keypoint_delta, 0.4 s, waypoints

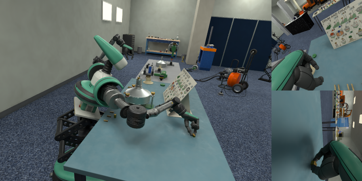R 406 583 823, 12 74 -66, 98 -1 18, 0, tips 15 34 124, 17 56 125, 7 43 67, -10 40 60, -21 40 54. L -33 286 1533, 16 98 -8, -98 14 -16, 11, tips 15 -28 125, 15 -66 125, 7 -43 74, -10 -40 66, -21 -39 60. Base. Camera 598, 3 37 93, 100 -8 0

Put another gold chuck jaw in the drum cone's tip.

R501486494502508512493508510t502516495i502485494m500500497r500501497l500500498 L500500500t500501499i500500500m500500500r500500500l500500500 B500500500
